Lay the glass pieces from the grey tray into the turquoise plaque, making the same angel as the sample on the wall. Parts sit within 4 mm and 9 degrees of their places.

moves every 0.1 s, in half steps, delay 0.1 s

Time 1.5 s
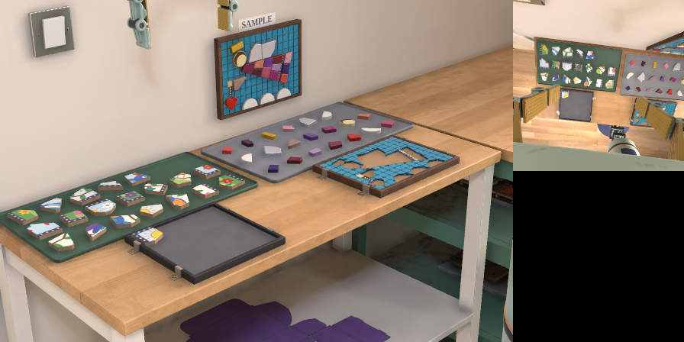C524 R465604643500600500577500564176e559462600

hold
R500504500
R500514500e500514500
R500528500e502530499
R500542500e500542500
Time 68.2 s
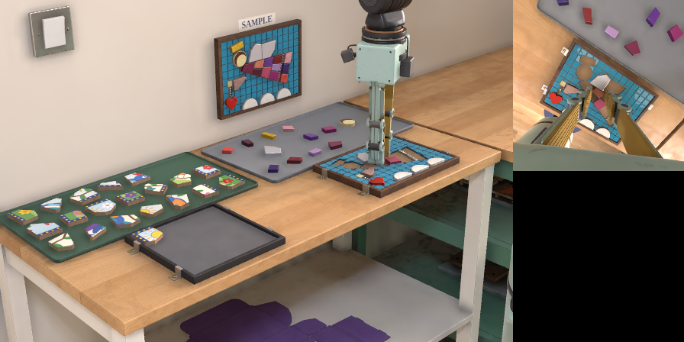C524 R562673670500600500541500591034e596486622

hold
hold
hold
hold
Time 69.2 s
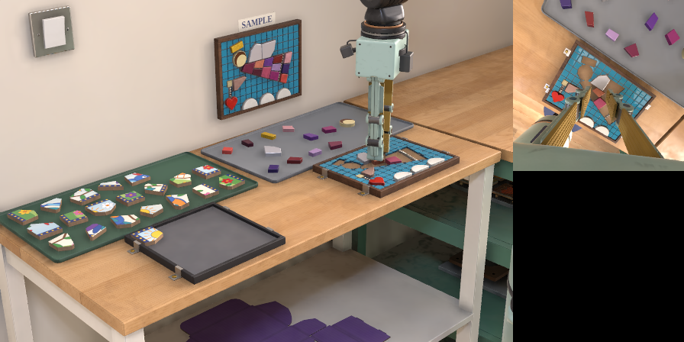C524 R560669671499600501534500594046e598485619

R438476523499438498500
R426486530499424498500
R418496533500418500500
R420500531499418503500
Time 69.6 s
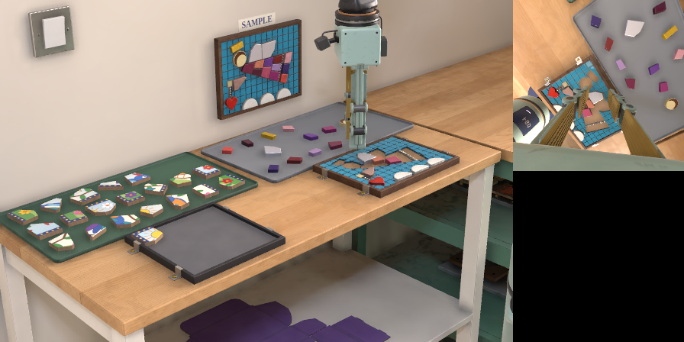C524 R548665676501600500490500599050e593486619

R418502533499418503500
R418502533499416503500
R417500531501418504500
R420500531501418504500
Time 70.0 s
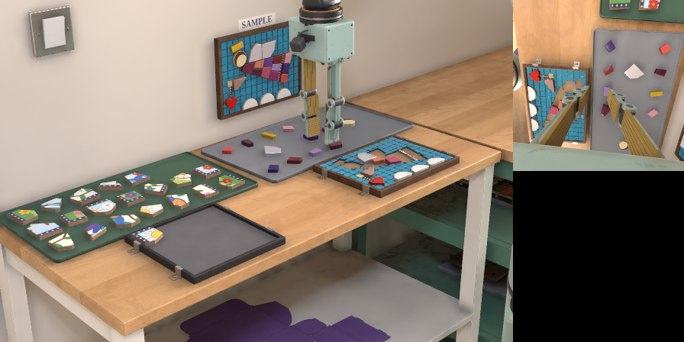C524 R528665684501600499428502569050e581493626

R420502531502418503500
R421504530502420503500
R431514526501430504500
R441524524501442504500
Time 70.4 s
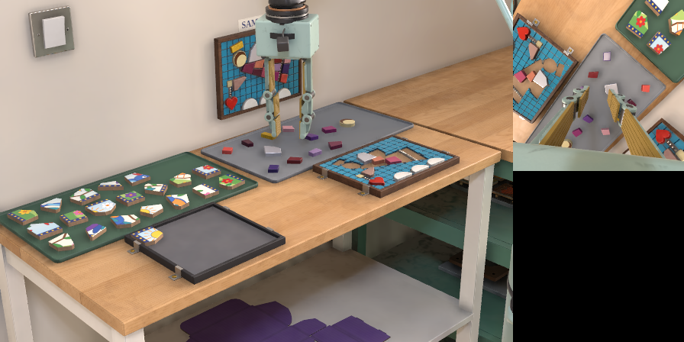C524 R512666690501600499402502518050e571499631

R460528516501460504500
R477524509502476503500
R491514504502490503500
hold
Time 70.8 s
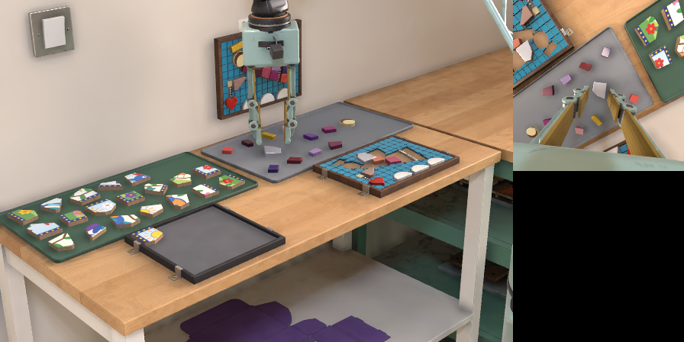C524 R505671692501600499400501496050e565504634

hold
R501500502
hold
hold
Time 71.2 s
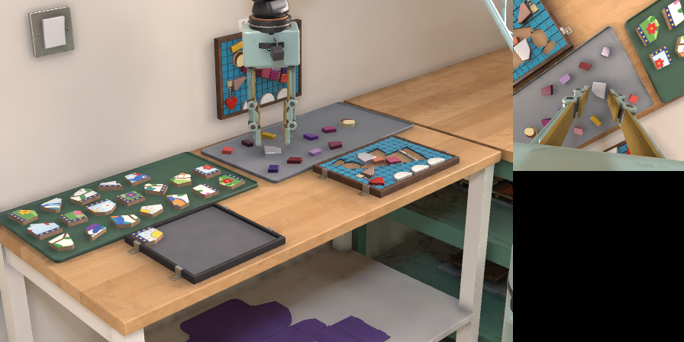C524 R506671693500600500400500497050e566503634

R500506500
R500512500
R500516500
R500516500
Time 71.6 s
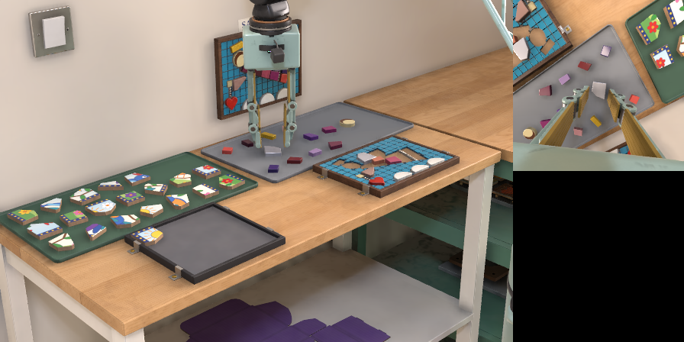C524 R506673693500600500400500497050e565504635

R500514500
R500510500
hold
hold
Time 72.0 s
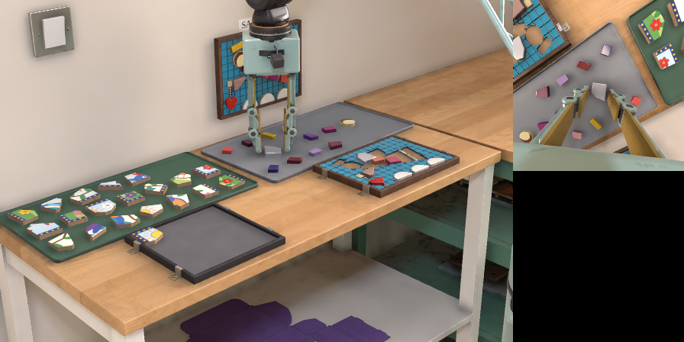C524 R506675693500600500400500497050e564505635

R500500500500500500483
hold
hold
hold
hold
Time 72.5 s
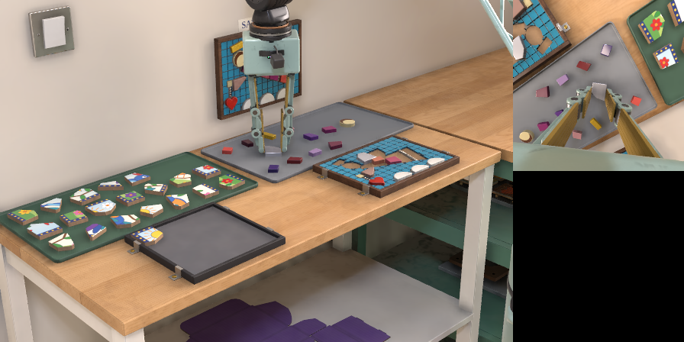C524 R506675693500600500400500497036e564505636

hold
R502486499500500500496
R506472498500502500500
R527460493500512500500
R552460491500522500500
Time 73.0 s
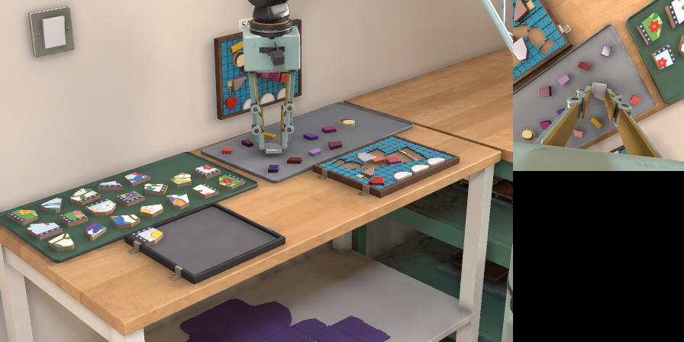C524 R506672692500600500400500498036e566504634

R576466486500530500500
R588480483499538498500
R597492482498542497500
R598496481498542497500
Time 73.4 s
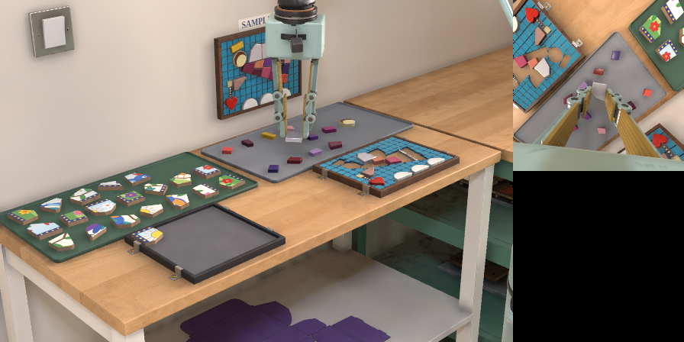C524 R521665690499600501402498519036e577496629

R598500483498540497500
R600500482498540497500
R597500482499542496500
R595502483499540496500
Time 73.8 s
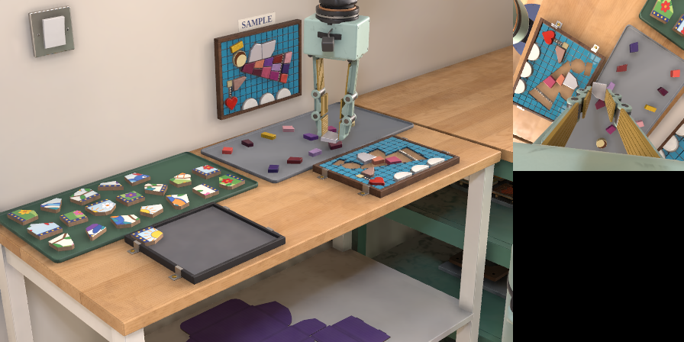C524 R544665685498600500414498552036e592488625

R585510485499536496500
R570518488498530497500
R546522490499520496500
R528520495499512496500
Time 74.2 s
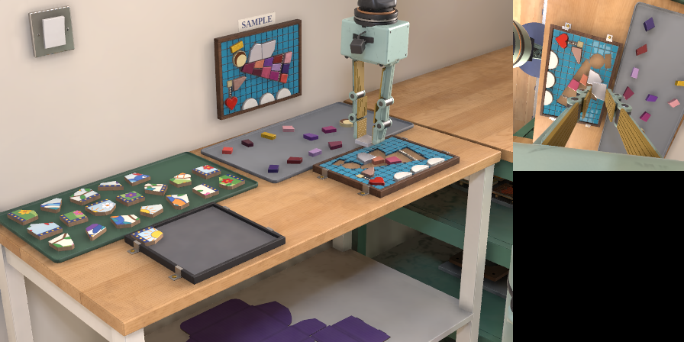C524 R560667682498600500429498570036e599486624

R512512496
hold
hold
hold
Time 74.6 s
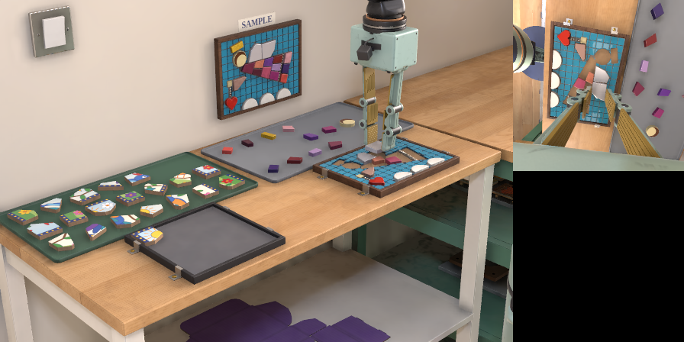C524 R564670681500600500433500574036e599487625

R500506500
R500510500500502500500
R501514502
R500512500
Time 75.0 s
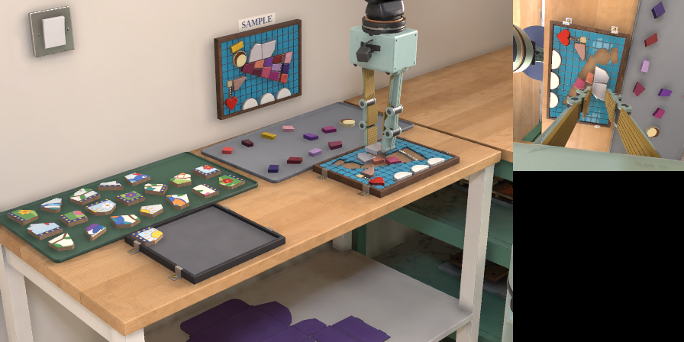C524 R564671681500600500433500574036e598488626

R500510500
R500506500
hold
hold
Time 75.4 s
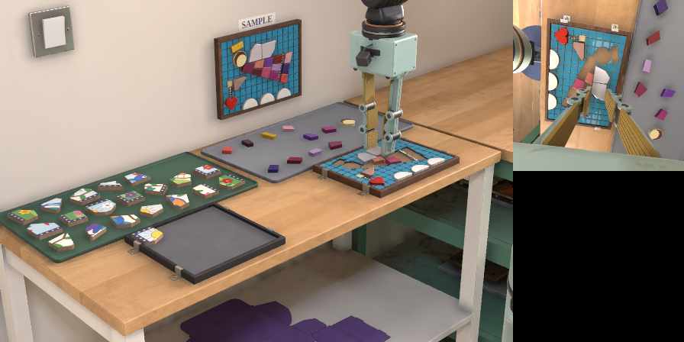C524 R564673681500600500433500574036e597489628

R500500500
hold
R500500500500500500510
R500500500500500500505
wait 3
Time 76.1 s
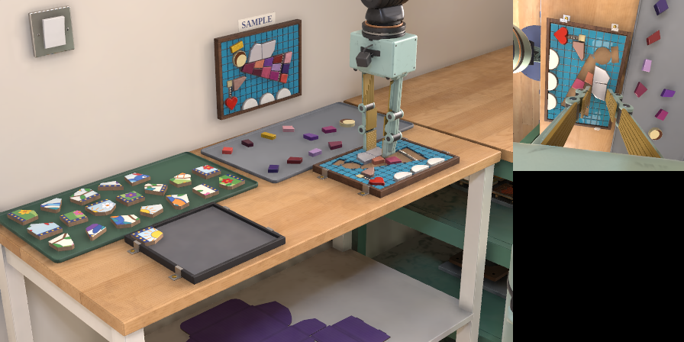C524 R564673681500600500433500574041e597489628

hold
R498488501
R493474505500496500506
R478466518500488500500
R459470536500478500500
